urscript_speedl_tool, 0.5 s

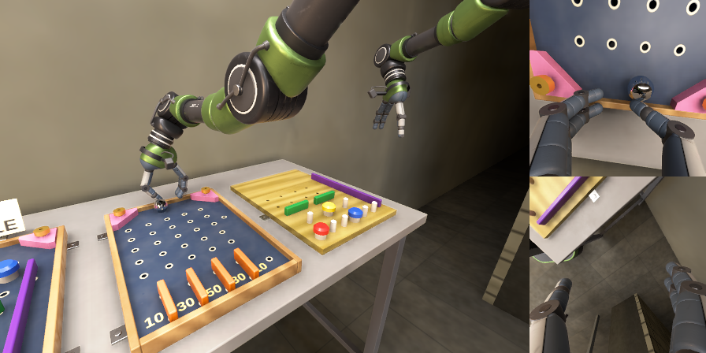R 420 151 838, 0 100 0, -5 0 100, 126, tips 0 -75 146, 12 74 147, -12 74 147. L -272 302 632, 6 100 5, -82 8 -57, 36, tips 0 25 145, 12 -28 146, -12 -28 146. Base. Camera 336, 0 36 93, 100 0 0

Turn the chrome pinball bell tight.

speedl(in_tool([0.000, -0.001, 0.000, 0.00, 0.00, 0.00]), a=5) # right
rq_move(0) # right
set_thumb([0.000, 0.000, 0.000]) # right
set_index([0.000, 0.000, 0.000]) # right
set_middle([0.000, 0.000, 0.000]) # right
speedl(in_tool([0.003, -0.022, 0.001, 0.00, 0.00, 0.00]), a=5) # left
rq_move(180) # left
set_thumb([0.000, 0.010, 0.002]) # left
set_index([0.000, 0.000, 0.000]) # left
set_middle([0.000, 0.000, 0.000]) # left
set_base([0.000, 0.000, 0.000])
